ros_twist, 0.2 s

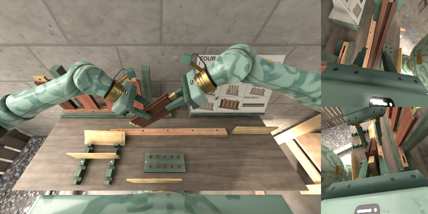R 394 -31 307, 1 71 -71, 100 -2 -1, 24. L 396 49 265, 0 -71 -71, -100 0 0, 46. Base. Head 0 51. Camera 145 0 600, 62 0 -78, 0 -100 0

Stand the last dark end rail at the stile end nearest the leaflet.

right_twist: {linear: {x: 0.000, y: 0.000, z: 0.000}, angular: {x: 0.00, y: 0.00, z: 0.00}}
right_gripper: {position: 0.000}
left_twist: {linear: {x: -0.001, y: 0.050, z: 0.048}, angular: {x: 0.00, y: 0.00, z: 0.00}}
left_gripper: {position: 0.046}
cmd_vel: {linear: {x: 0.000, y: 0.000}, angular: {z: 0.00}}
head: {pan: 0.00, tilt: 0.00}
